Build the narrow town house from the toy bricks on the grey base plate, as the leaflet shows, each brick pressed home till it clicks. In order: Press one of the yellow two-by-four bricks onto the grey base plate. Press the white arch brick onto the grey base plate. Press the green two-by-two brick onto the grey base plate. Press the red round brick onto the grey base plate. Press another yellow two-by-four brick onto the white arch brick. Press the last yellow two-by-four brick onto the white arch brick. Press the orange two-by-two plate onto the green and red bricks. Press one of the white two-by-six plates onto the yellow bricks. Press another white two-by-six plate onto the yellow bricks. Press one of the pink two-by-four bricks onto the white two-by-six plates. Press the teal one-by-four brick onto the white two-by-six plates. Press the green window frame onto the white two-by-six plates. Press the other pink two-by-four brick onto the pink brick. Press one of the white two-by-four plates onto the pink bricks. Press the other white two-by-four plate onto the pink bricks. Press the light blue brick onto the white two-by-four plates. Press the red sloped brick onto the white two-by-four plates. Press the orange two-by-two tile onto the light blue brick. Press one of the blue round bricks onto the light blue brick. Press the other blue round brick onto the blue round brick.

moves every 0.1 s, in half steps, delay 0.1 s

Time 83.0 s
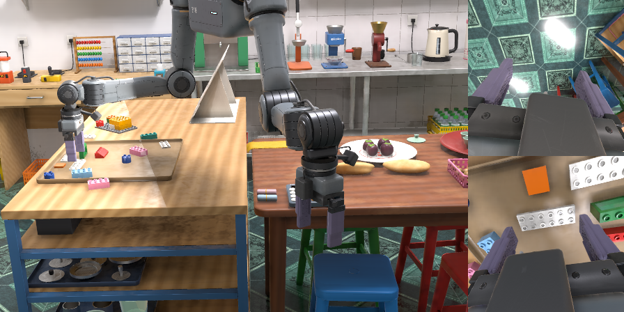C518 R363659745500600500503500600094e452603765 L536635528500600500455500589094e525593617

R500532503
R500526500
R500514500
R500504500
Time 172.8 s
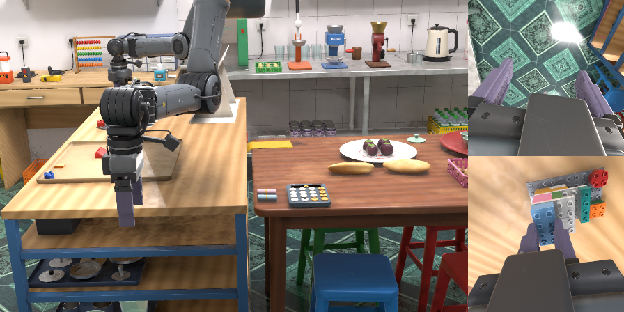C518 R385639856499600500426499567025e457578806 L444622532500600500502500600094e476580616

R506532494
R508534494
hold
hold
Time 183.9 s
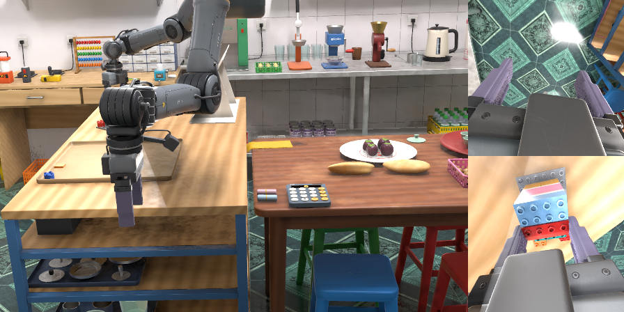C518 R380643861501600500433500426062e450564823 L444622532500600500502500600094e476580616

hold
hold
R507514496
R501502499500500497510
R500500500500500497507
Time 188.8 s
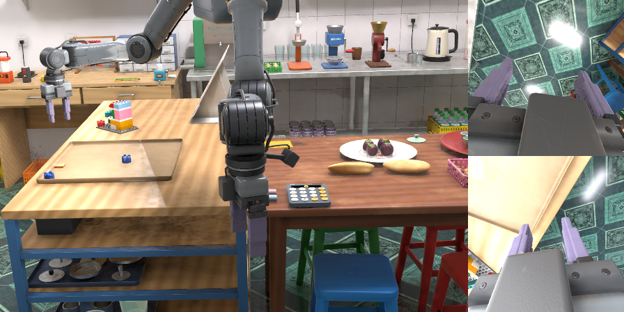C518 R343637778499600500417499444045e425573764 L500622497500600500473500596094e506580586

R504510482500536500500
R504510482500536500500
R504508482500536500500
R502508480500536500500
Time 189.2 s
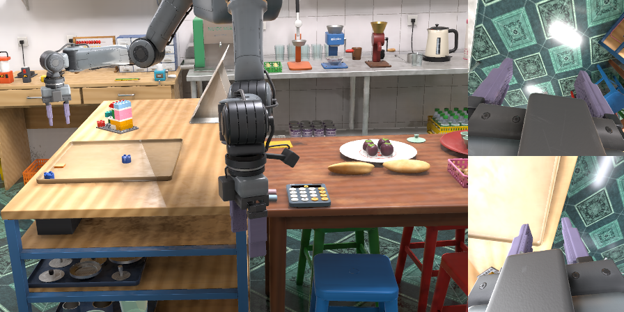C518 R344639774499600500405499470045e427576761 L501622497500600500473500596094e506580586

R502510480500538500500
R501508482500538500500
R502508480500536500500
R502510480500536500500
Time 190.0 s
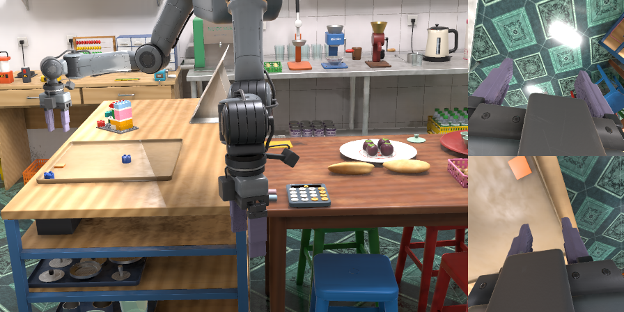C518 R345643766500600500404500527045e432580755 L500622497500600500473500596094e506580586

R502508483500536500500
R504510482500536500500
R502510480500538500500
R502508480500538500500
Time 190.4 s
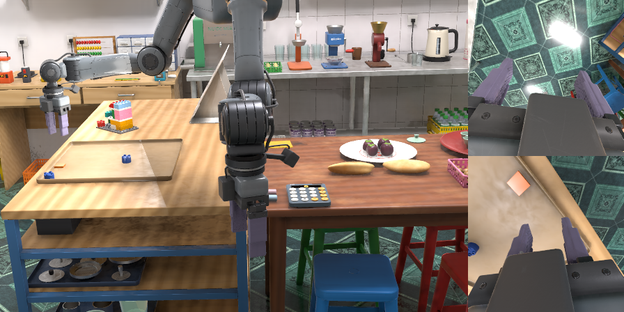C518 R346645762500600500415500553045e434581752 L500622497500600500473500596094e506580586

R502508480500536500500
R502508480500536500500
R502508480500538500500
R504510482500536500500
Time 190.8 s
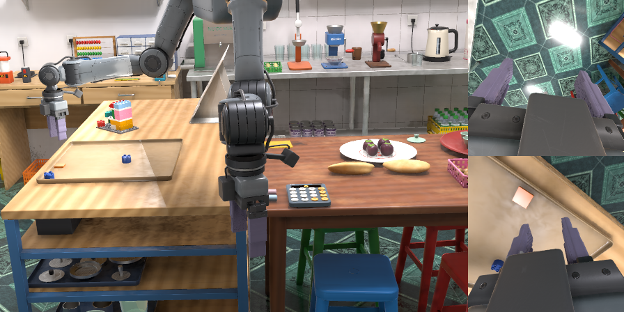C518 R346647757500600500434500575045e435582750 L501622497500600500473500596094e506580586

R502510483500536500500
R502508483500538500500
R502508480500538500500
R502510480500536500500
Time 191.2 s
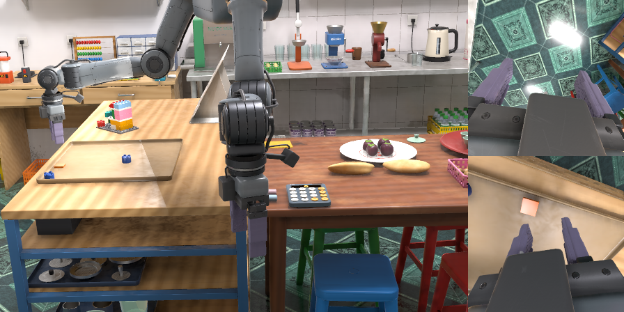C518 R347648753500600500458500591045e436583748 L500622497500600500473500596094e506580586

R504512482500536500500
R504514482500536500500
R504524479500536500500
R504530476500532500500
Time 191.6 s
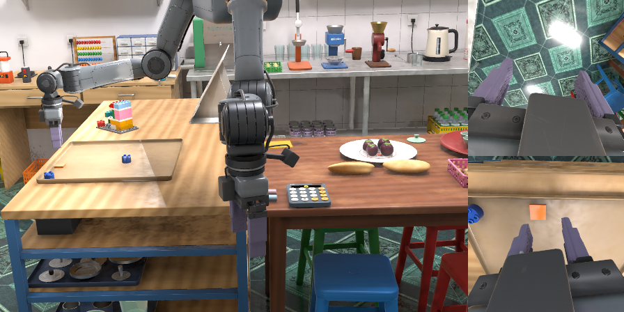C518 R347651749500600500485500599045e437583746 L500622497500600500473500596094e506580586

R501534482500520500500
R500534492500508500500
R500522497
hold
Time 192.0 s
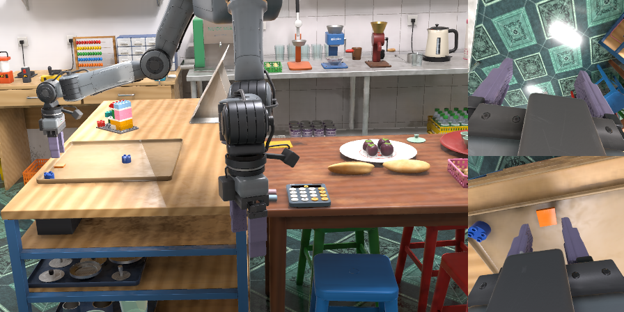C518 R348659745500600500502500600045e436582743 L501622497500600500473500596094e506580586

R500500500
hold
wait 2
R500500503
hold
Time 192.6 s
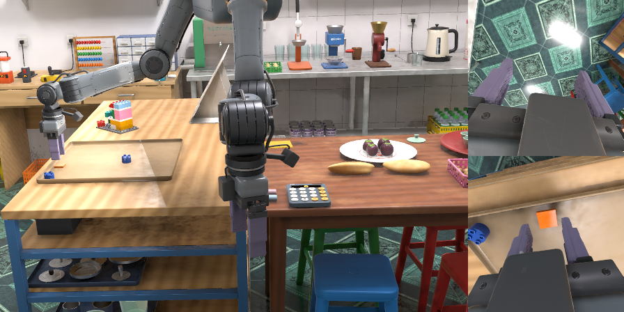C518 R348659745500600500502500600045e436582743 L500622497500600500473500596094e506580586

hold
hold
R500508500500500500494
R501518501
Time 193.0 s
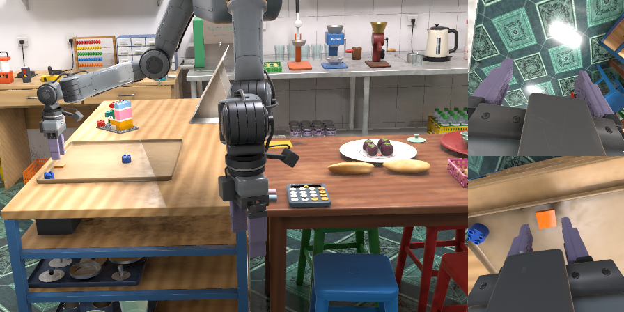C518 R348660745500600500502500600045e436582743 L500622497500600500473500596094e506580586

R501528501500502500500
R500532500
R500526500
R500516500
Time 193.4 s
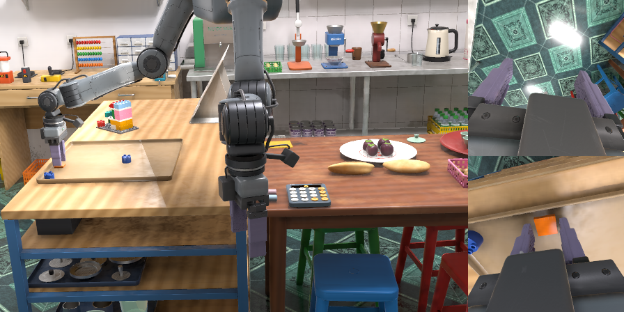C518 R348666745500600500503500600039e434581743 L500622497500600500473500596094e506580586

R499508501
hold
R500500500
R501500499500500500460
hold
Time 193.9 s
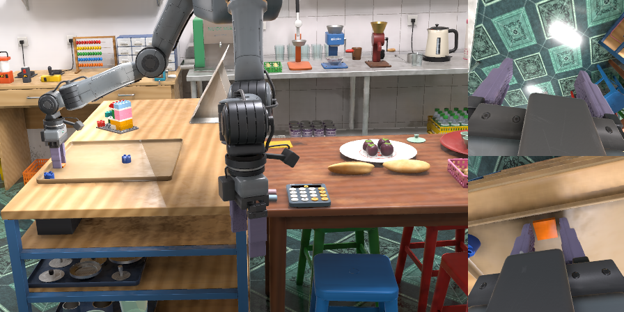C518 R348667746500600500503500600039e433581743 L500622497500600500473500596094e506580586

R500500500
hold
hold
hold
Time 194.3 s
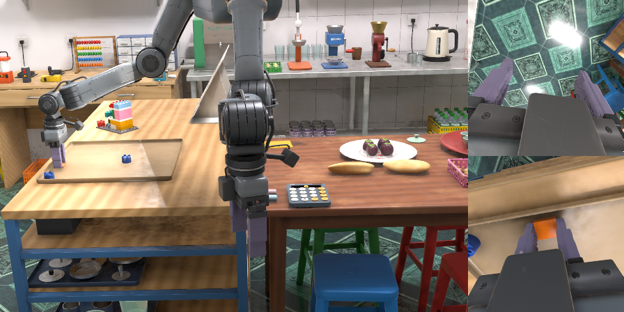C518 R348667746500600500503500600031e433581743 L500622497500600500473500596094e506580586

R500496500
R500484500
R502468504
R508450524500498500500
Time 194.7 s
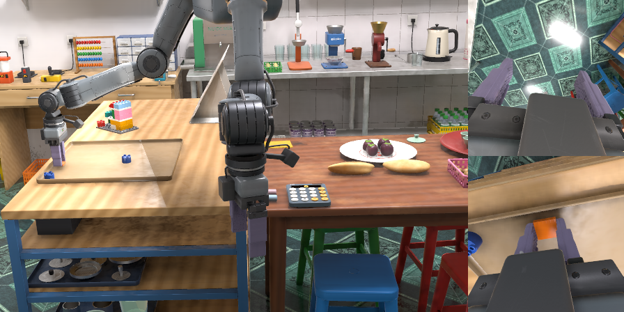C518 R348665746500600500503500600031e434581743 L500622497500600500473500596094e506580586

R518438548500496500500
R527446573500490500500
R530460587501482499500
R532470594501478499500
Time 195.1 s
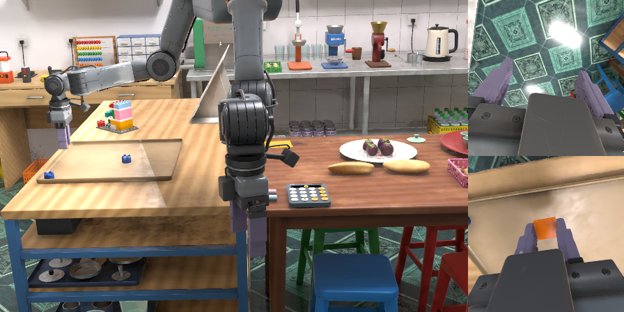C518 R352653758499600500497500600031e441585747 L501622497500600500473500596094e506580586

R533476598500478500500
R535480600500476500500
R535482597501476499500
R533480595501476499500
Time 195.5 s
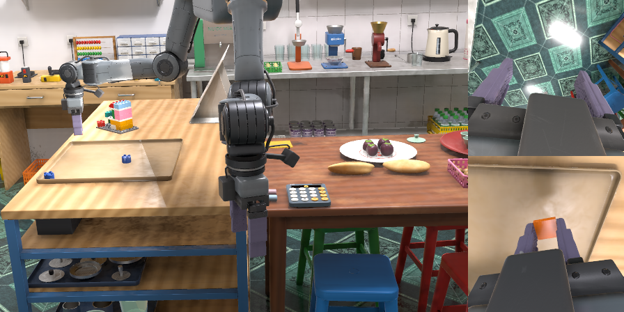C518 R360648779500600500479500598031e446586752 L501622497500600500473500596094e506580586

R533480595500476500500
R535480597500476500500
R535480597500476500500
R532478597500476500500
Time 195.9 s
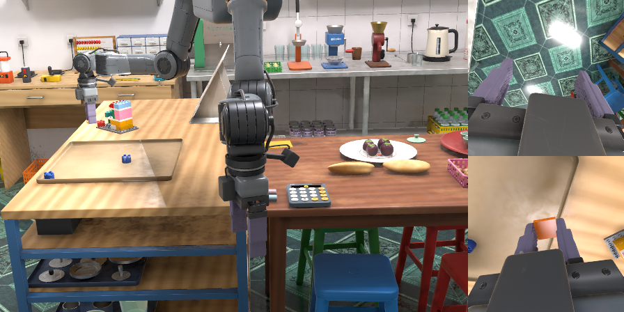C518 R368643800500600500461500592031e447586757 L501622497500600500473500596094e506580586

R532478597501476499500
R533480595501476499500
R535480597500476500500
R535480597500476500500
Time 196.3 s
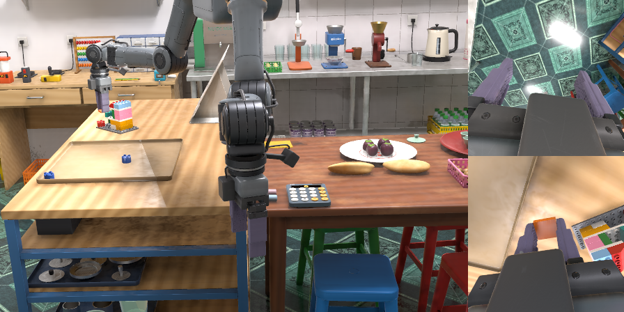C518 R375639822500600500444500583031e445583765 L500622497500600500473500596094e506580586

R533478595500476500500
R533478595500478500500
R533480595501480501500
R532484591503484500500
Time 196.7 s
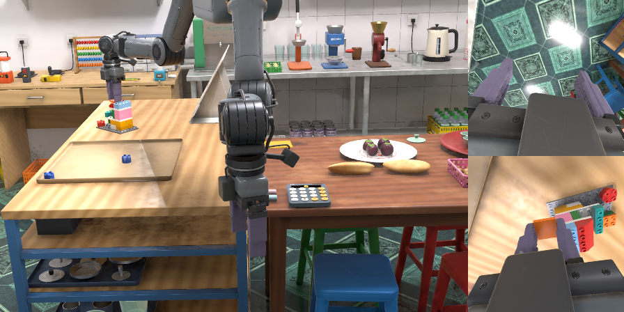C518 R382634843500600499430500572031e443578777 L500622497500600500473500596094e506580586

R529488583501490499500
R520498558
R511506532
R506512511
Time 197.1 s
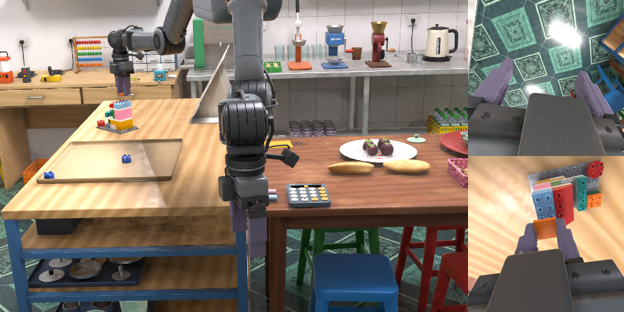C518 R388633859500600500426500567031e443571790 L500622497500600500473500596094e506580586

R502510504
R501506501
R500502500
hold
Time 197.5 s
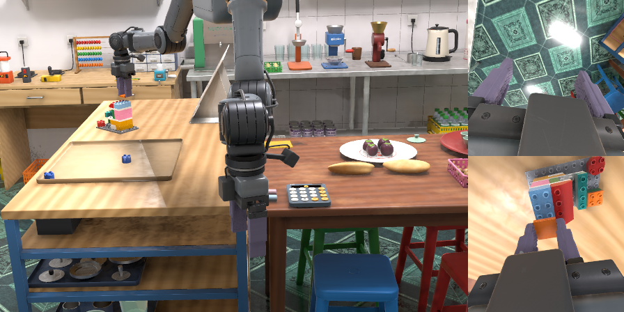C518 R388634860500600500426500567031e443570792 L500622497500600500473500596094e506580586

hold
R499512499500500503500
R497524497e503506494
R498522496
R500512497
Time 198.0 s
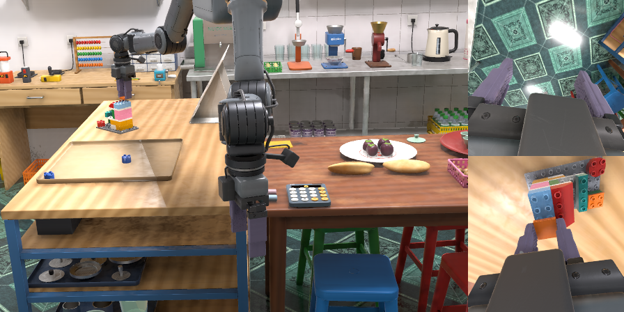C518 R388637859499600500426499567031e444571791 L501622497500600500473500596094e506581586

R500506500
hold
hold
R501500499
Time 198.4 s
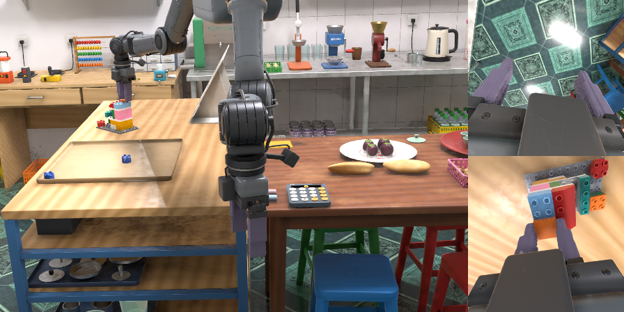C518 R388639859499600500426499567031e444571791 L500622497500600500473500596094e506581586

R500502500
R497504500
R500514497
R504522493
R507522493
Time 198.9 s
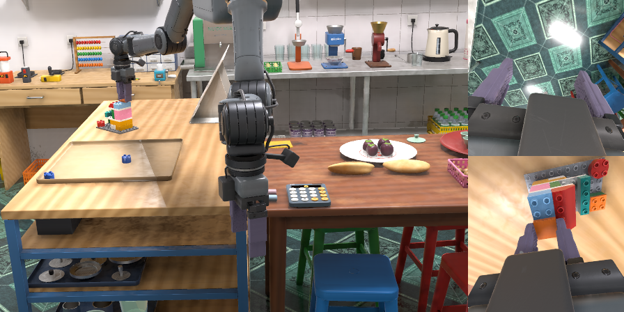C518 R388639859499600500426499567031e444571791 L500622497500600500473500596094e506580586

hold
hold
R503510494
R501502499497500497510
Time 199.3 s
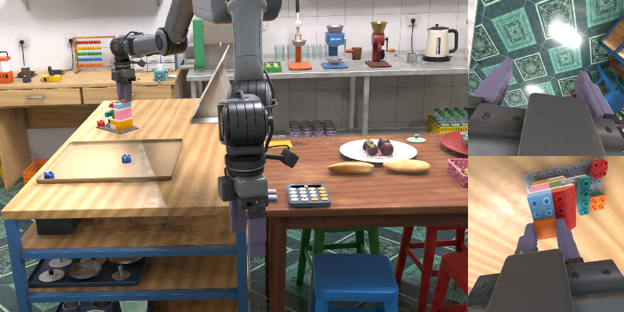C518 R388639859498600501426498567031e445572791 L500622498500600500473500596094e506580586

R501500499497500497507
hold
hold
hold
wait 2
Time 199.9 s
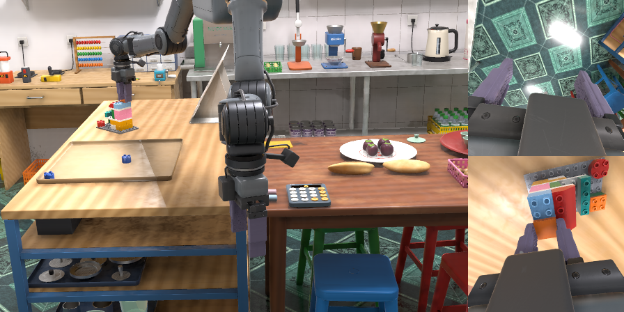C518 R388639859499600501426499567031e444571791 L500622497500600500473500596094e506581586

hold
hold
hold
R500500500
R500494500
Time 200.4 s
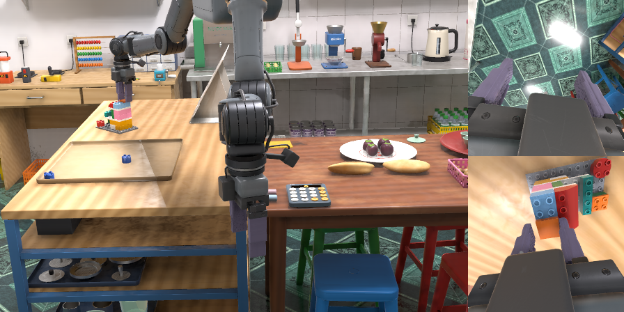C518 R388639859499600500426499567038e444571791 L500622497500600500473500596094e506581586

R500488500
R500490500
hold
hold
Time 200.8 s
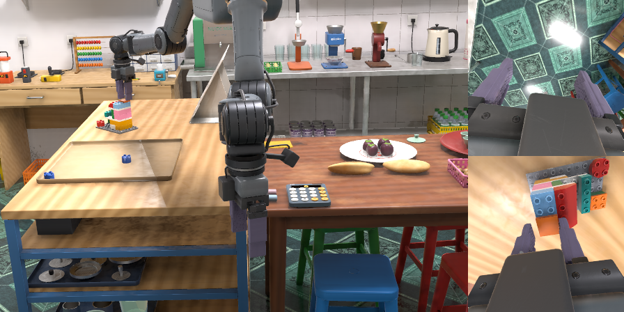C518 R388638859499600500426499567038e444571791 L500622497500600500473500596094e506581586

R500500500500500500475
hold
hold
hold
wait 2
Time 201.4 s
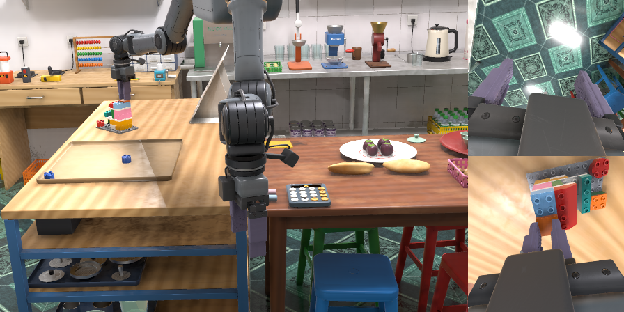C518 R388637859499600500426499567013e444571791 L500622497500600500473500596094e506581586

R500502500
R500506500
R501512499
R503516497
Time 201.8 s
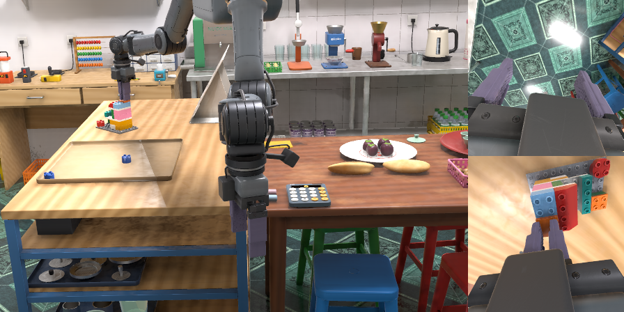C518 R388638859499600500426499567013e444571791 L500622497500600500473500596094e506581586

R504520493
hold
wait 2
R503510497
R500500497
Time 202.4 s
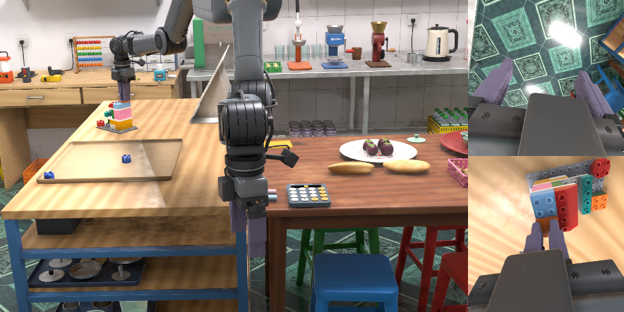C518 R388639859499600500426499567013e444571791 L500622498500600500473500596094e506581586

R498488493
R495476482500500500533
R485478449
R477490417500502500500
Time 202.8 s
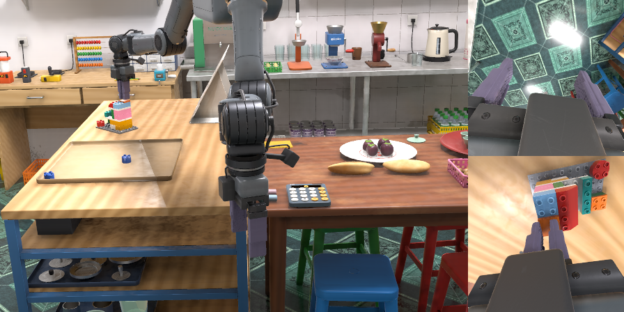C518 R388636857499600500426499567013e444572789 L501622497500600500473500596094e506581586

R474502400500504500500
R474508397500506500500
R472510399499508499500
R472512399499508499500
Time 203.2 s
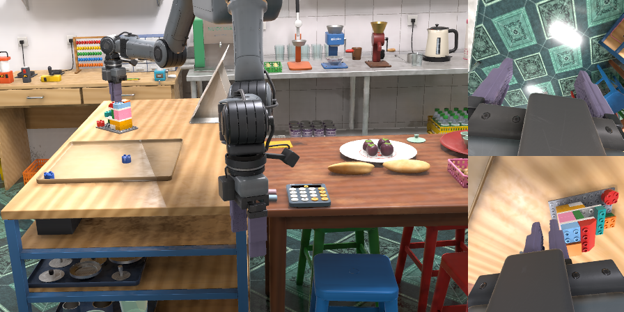C518 R382635837499600501428499569013e444580774 L501622497500600500473500596094e506581586

R471510397500508500500
R472512396500510500500
R472512399497510500500
R472510399497508500500
